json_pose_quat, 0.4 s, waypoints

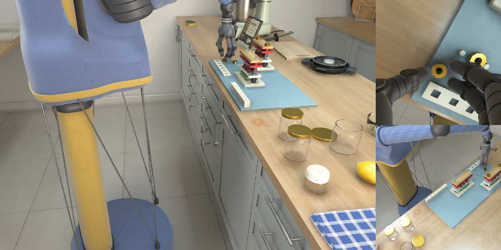R 767 303 972, 0 -1 -100, 15 -99 1, 31, tips 0 -27 176, 15 26 178, -15 26 178. Base. Camera -206 -1273 1518, 37 79 -48, 91 -42 0
{"arm": {"position": [0.767, 0.303, 0.972], "rotation": [0.003, 0.997, 0.077, 0.002], "gripper": 0.031, "thumb": [0.000, -0.027, 0.176], "index": [0.015, 0.026, 0.178], "middle": [-0.015, 0.026, 0.178]}, "base": [0.000, 0.000, 0.000]}

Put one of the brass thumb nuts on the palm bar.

{"arm": {"position": [0.766, 0.302, 0.953], "gripper": 0.030, "index": [0.015, 0.026, 0.179]}}
